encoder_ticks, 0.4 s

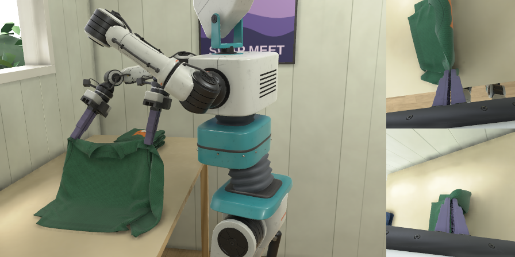R joints 96 2 -102 62 -71 42 -130, 598 165 1020, 26 59 -76, 17 -80 -57, 5. L joints 126 16 -112 126 110 -81 109, 313 110 1020, 12 29 -95, 19 -95 -26, 4. Torso joints 399. Base. Camera -407 1121 1379, 46 -85 -25, -88 -47 -2
3144,2072,882,2755,1239,2529,569,5,3481,2225,777,3480,3297,1130,3291,4,399,0,0,2048

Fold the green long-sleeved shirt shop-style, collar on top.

3132,2024,899,2706,1248,2546,538,6,3491,2251,769,3506,3299,1129,3320,1,399,0,0,2022
